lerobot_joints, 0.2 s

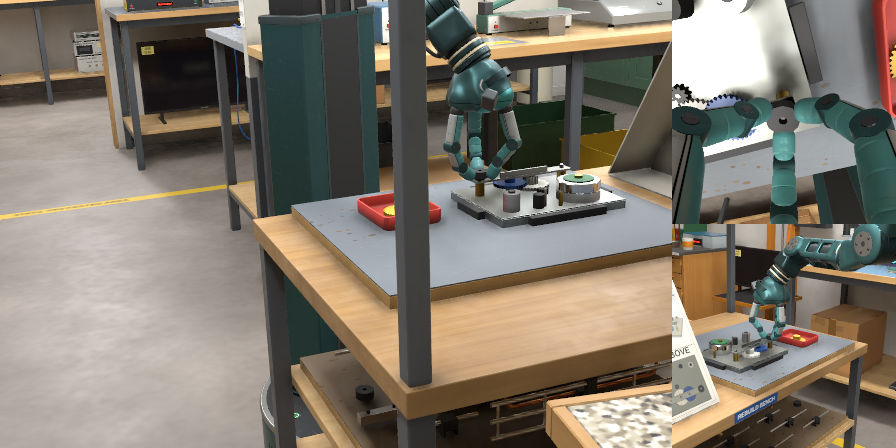R joints 48 12 76 36 -67 115, 393 -257 73, 0 0 -100, -99 -15 0, 18, tips 0 -19 151, 15 9 151, -13 8 151. Torso joints 823. Base. Camera 1034 -1368 411, -61 73 -31, 78 63 -5
{"j1.pos": 47.7, "j2.pos": 11.6, "j3.pos": 75.8, "j4.pos": 35.6, "j5.pos": -67.2, "j6.pos": 115.2, "grip.pos": 12, "thumb_x.pos": 0.0, "thumb_y.pos": -19.1, "thumb_z.pos": 151.2, "index_x.pos": 15.3, "index_y.pos": 8.8, "index_z.pos": 151.3, "middle_x.pos": -13.2, "middle_y.pos": 7.6, "middle_z.pos": 151.4, "t1.pos": 823.2, "forward.pos": 0.0, "left.pos": 0.0, "turn_left.pos": 0.0}

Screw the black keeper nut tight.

{"j1.pos": 46.9, "j2.pos": 10.9, "j3.pos": 77.1, "j4.pos": 33.2, "j5.pos": -63.9, "j6.pos": 121.8, "grip.pos": 21, "thumb_x.pos": 0.0, "thumb_y.pos": 15.1, "thumb_z.pos": 128.4, "index_x.pos": -24.3, "index_y.pos": -13.9, "index_z.pos": 114.9, "middle_x.pos": 25.5, "middle_y.pos": -15.0, "middle_z.pos": 114.3, "t1.pos": 823.4, "forward.pos": 0.0, "left.pos": 0.0, "turn_left.pos": 0.0}
